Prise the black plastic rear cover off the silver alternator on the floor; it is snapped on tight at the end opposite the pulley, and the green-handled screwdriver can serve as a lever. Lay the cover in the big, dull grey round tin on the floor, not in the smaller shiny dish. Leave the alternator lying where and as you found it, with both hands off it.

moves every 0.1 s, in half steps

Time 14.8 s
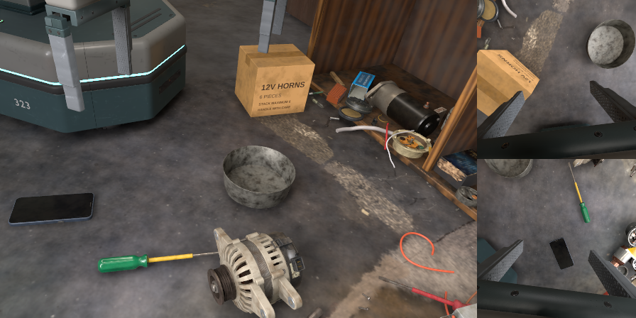C539 R447577391500600500467500406128e370511357 L526583477500600500467500405128e536523560

R500498500500500500460 L500498500
R502502496500498498460
R504510490500496494460
R507522480499492486462
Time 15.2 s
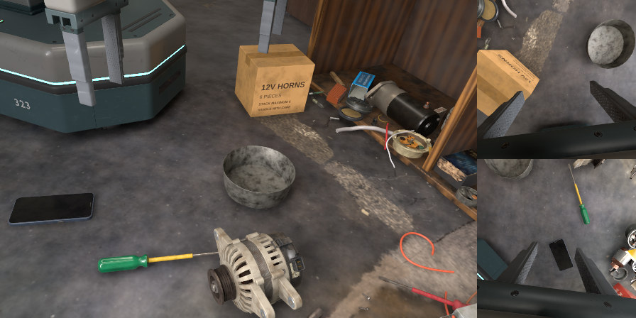C539 R448579390502600500469501405059e369510357 L526583476500600500467500405128e535523560

R512536467499486478500
R518552453496480468500
R521566441496474462500
R523578435496472456500
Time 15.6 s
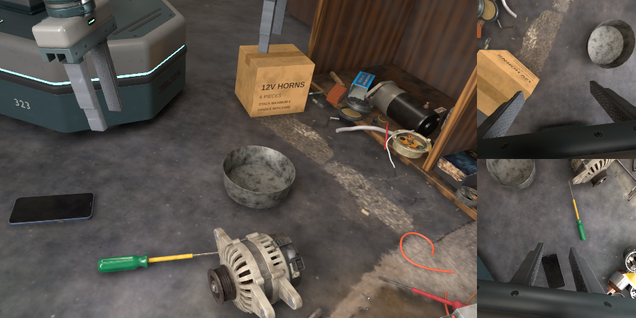C539 R451588382519598500481504402050e363494358 L526583476500600500467500405128e535523560

R523588431496470454500
R523598433496470454500
R521604435496470456500
R517600443496474460500
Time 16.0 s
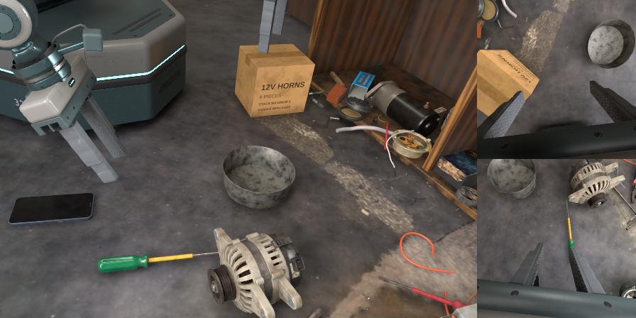C539 R455606370543590505499505400050e361489359 L526583476500600500467500405128e535523560

R514586453496480468500
R512574463497484474500
R511564469497486478500
R509552476497490482500
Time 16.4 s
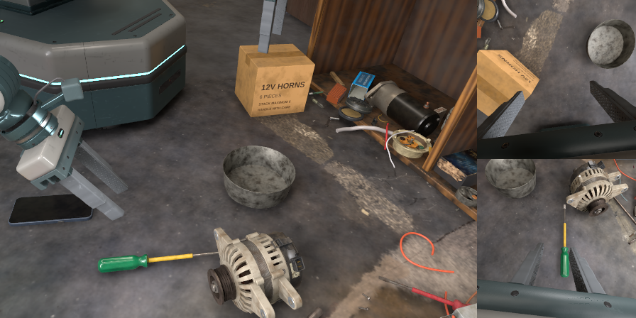C539 R457619364556582509511504401050e362499358 L526583476500600500467500405128e535523560

R505538480497494486500
R505528484498496490500
R503526486500496492500
R503526488500494494500
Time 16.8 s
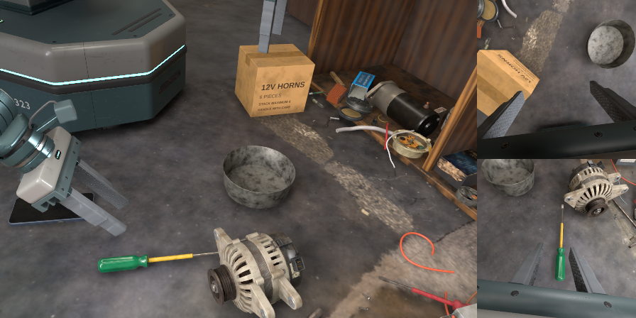C539 R458625362560579509513502401050e362506358 L526583476500600500467500405128e535523560

R503526488500494494500
R503526488500494492500
R505532488500494490500
R505550488500494490500
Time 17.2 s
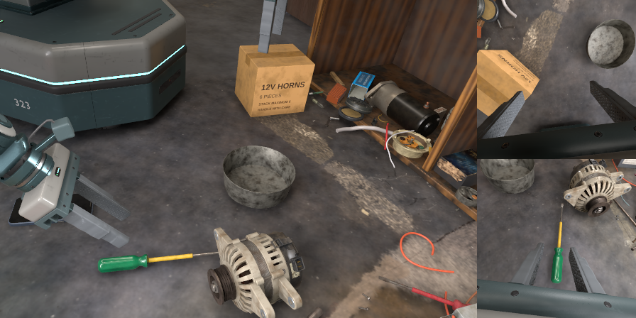C539 R459630360563577512517501401050e361513359 L526583477500600500467500405128e535523560

R505566488500494490500
R506568492
R504558498
R506538500
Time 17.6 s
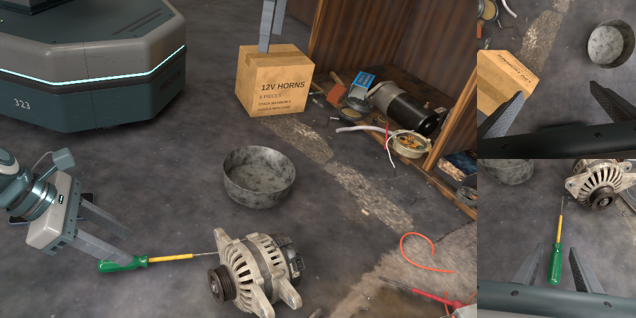C539 R460641358566574514519501402050e358529364 L526583476500600500467500405128e535523560

R502524502
hold
R498504500
hold
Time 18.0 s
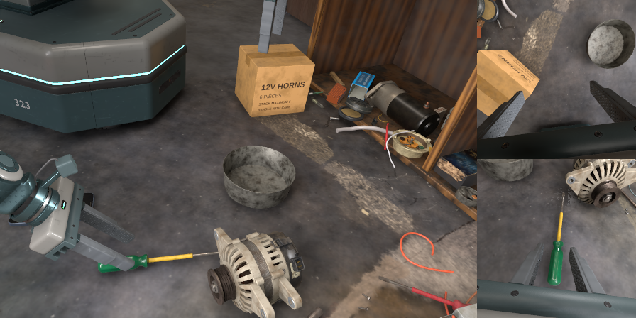C539 R460644358566574513519501402050e359533365 L526583476500600500467500405128e535523560

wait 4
R500496500
R500494500
hold
hold
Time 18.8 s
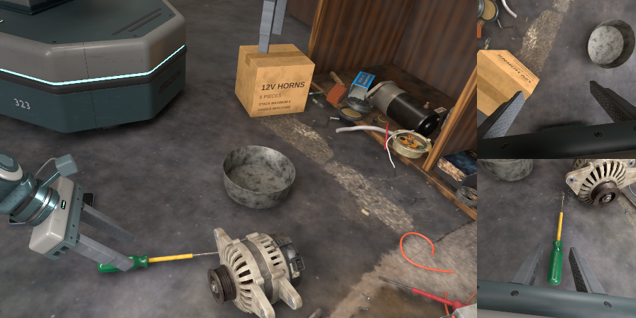C539 R460644358566574513519501402050e359533365 L526583476500600500467500405128e535523560

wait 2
R500500500
R498506500
R498510498
R498512498
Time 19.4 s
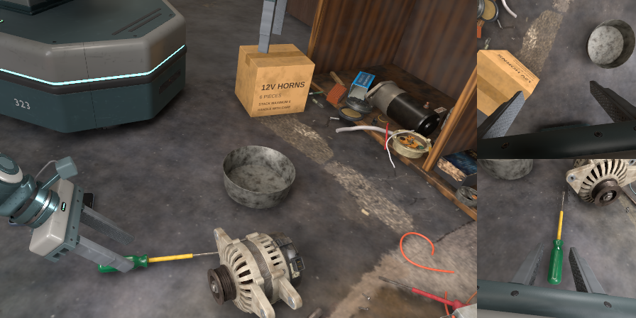C539 R460645358566574513519501402050e359534365 L526583476500600500467500405128e535523560

R498512496
R498512498
R500510498
R500510500e506510502
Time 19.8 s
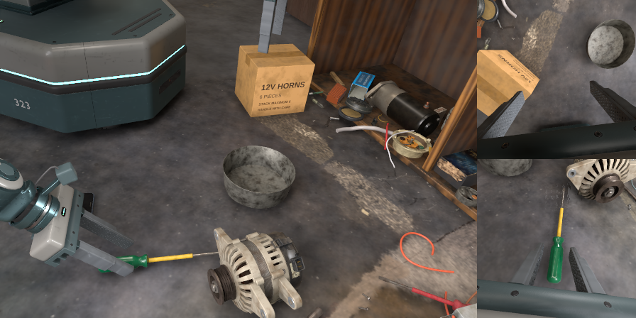C539 R460647358566574513519501402050e358537366 L526583476500600500467500405128e535523560

R500510500
R500512500
R500512500
R500512500
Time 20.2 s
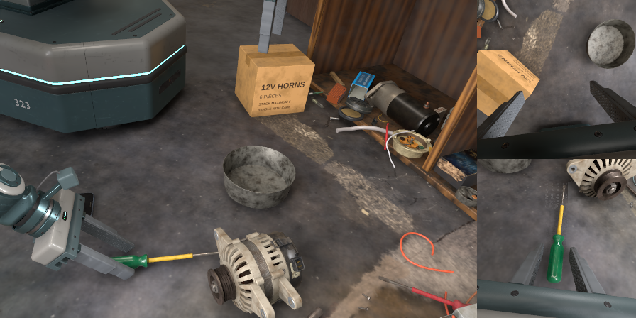C539 R460650358566574513519501402050e359538367 L526583476500600500467500405128e535523560

R498512500
R500512500
R500512500
R500498500
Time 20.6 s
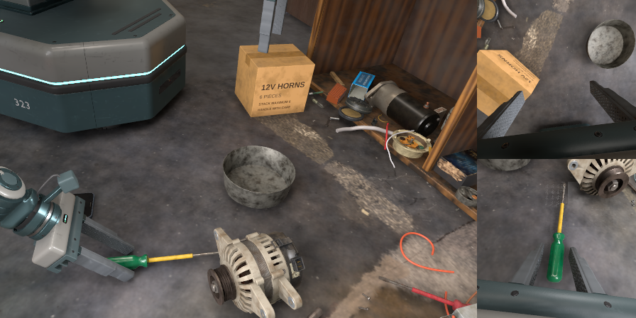C539 R460651358566574513519500402050e359541368 L526583476500600500467500405128e535523560

hold
hold
hold
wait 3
Re494510506
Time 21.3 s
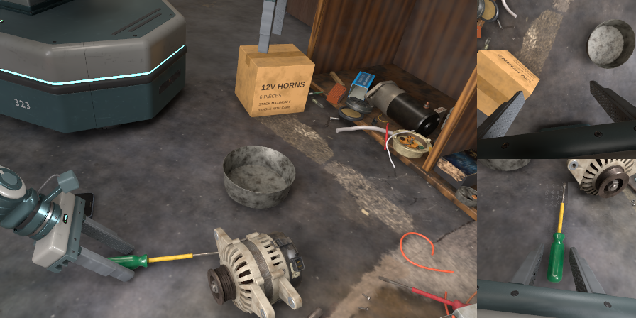C539 R460651358566574513519500402050e359540367 L526583476500600500467500405128e535523560

Re489518513
Re481530521
Re479534525
Re479538527
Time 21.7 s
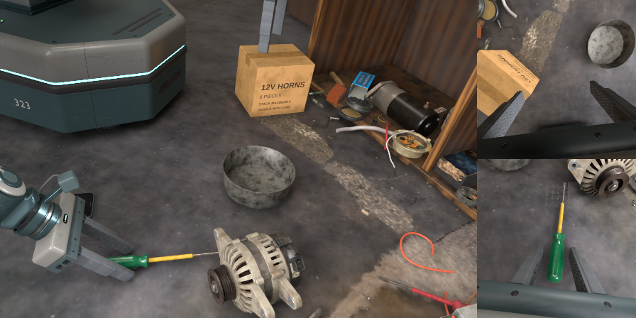C539 R460651358566574513519501402050e356544370 L526583476500600500467500405128e535523560

Re477542531
Re476548537
Re476554543
R502498500e478558547
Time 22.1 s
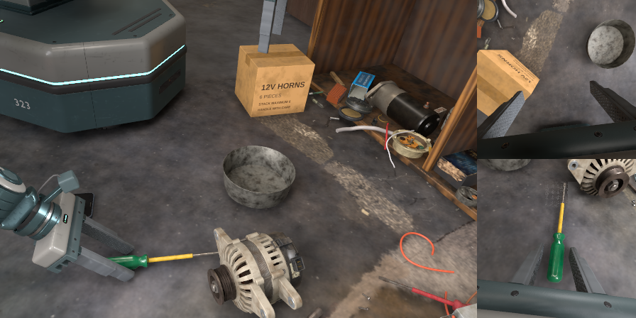C539 R460651358565574513519501402050e352551376 L526583476500600500467500405128e535523560

Re482564551
Re485568557
Re489572563
Re495572566
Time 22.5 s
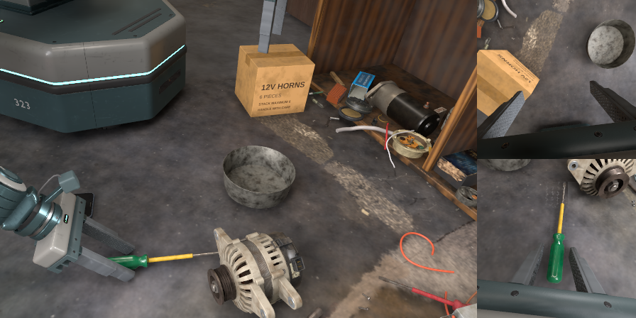C539 R460651358566574513519501402050e350562385 L526583476500600500467500405128e536523560

R500498500498500500500e503574568
Re511574570
R500498500498500500460e515568563
R500496500500500500460e512544543
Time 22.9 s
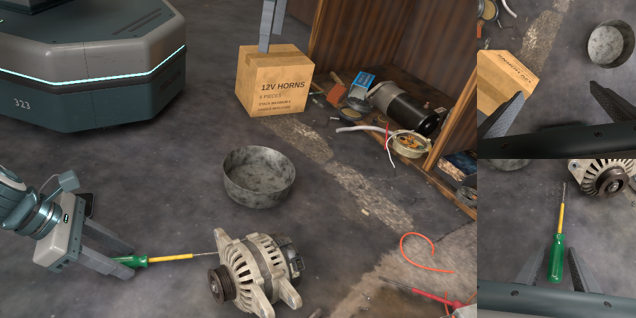C539 R460651358566574513519500402029e351574396 L526583476500600500467500405128e535523560

R498496500500500500471
hold
hold
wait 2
R498492506
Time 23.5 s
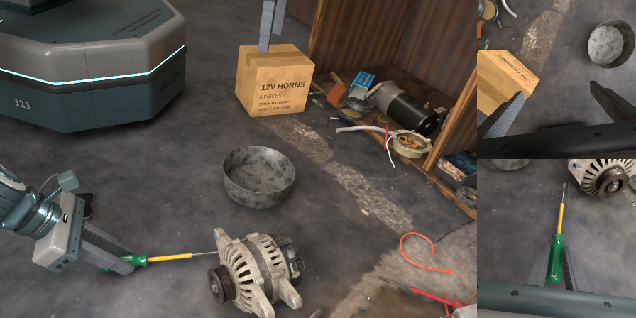C539 R460651358565574513519500402024e351577399 L526583476500600500467500405128e535523560

R494482510
R491468518
R489450523
R491426524502502500500
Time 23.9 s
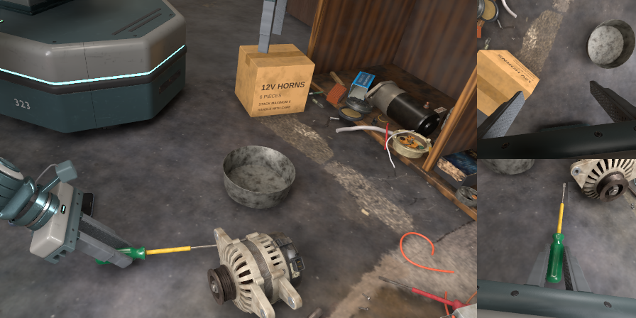C539 R459647360565575513519500402024e348575399 L526583476500600500467500405128e535523560

R495404520506506502500
R507384512514512503500
R516370505522518505500
R526360497528524509500
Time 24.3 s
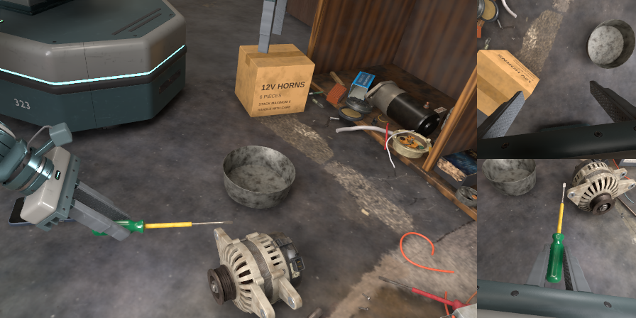C539 R459629363565575513512507401024e342568395 L526583476500600500467500405128e535523560

R532356494533528510500
R538354494537532512500
R540354494539536512500
R544356492543540514500
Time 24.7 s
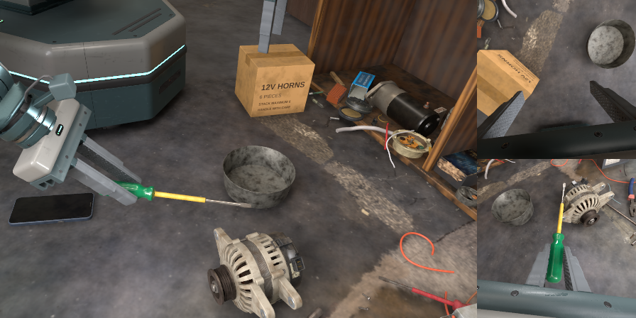C539 R465605362562576517493527404024e345558384 L526583476500600500467500405128e535523560

R548358492549544516500
R554362489553548518500
R558368489557552517500
R560380489559554519500
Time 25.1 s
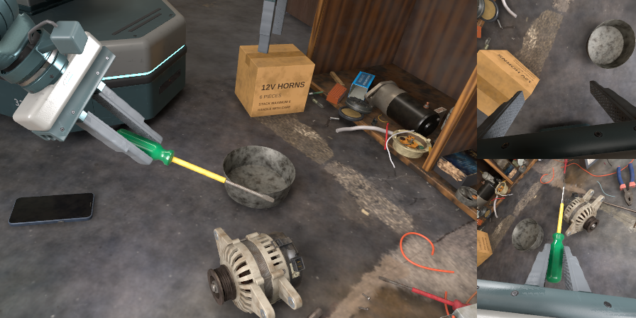C539 R474582360560577523464551422024e355546372 L526583476500600500467500405128e535523560

R560394489561556519500
R562412489561556519500
R562428489561558519500e562456465
R563444487561558519500
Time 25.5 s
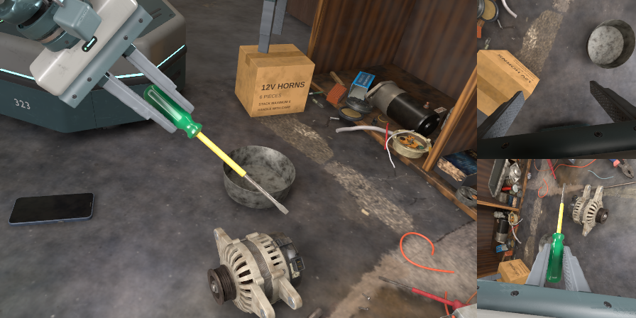C539 R485566358559574531437567461024e366535363 L526583476500600500467500405128e535523560

R563456487561558519500
R563468487561558519500
R565478487561558519500
R566488489561558519500
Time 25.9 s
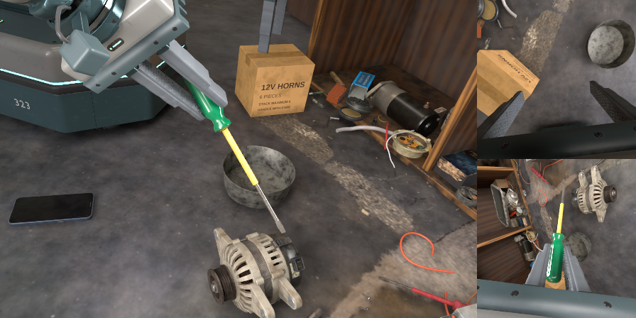C539 R495560356562569537423563510024e377534361 L526583476500600500467500405128e535523560

R565496487561556519500
R565502487559556521500
R565508485559558521500
R565512487559558521500
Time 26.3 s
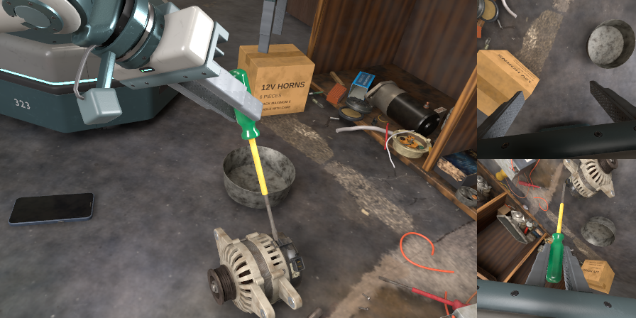C539 R507561353566564539427541555024e388538361 L526583476500600500467500405128e535523560

R563516487559556519500
R559522487553552518500
R551526488545544514500
R538530490533534510500
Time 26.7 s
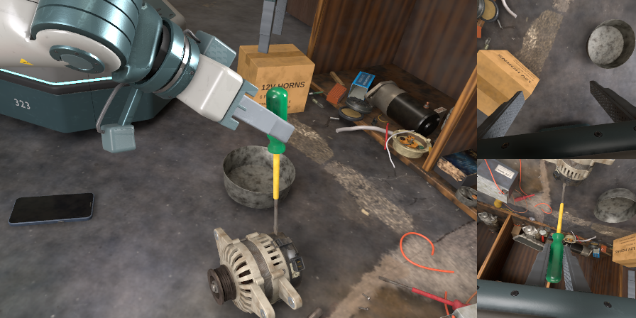C539 R517565351571559538446510584024e396543363 L526583476500600500467500405128e536523560

R524528493522522507500
R512522497512512503500
R504516500
hold
